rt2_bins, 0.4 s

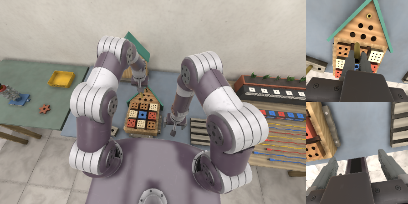R 298 -82 977, 0 0 -100, 0 -100 0, 94. L 493 136 1024, -1 0 -100, 0 -100 0, 14. Base. Camera 9 8 1760, 49 5 -87, 11 -99 0

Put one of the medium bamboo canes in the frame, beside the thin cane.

0 128 128 128 128 128 128 1 162 102 102 128 128 128 254 128 128 128
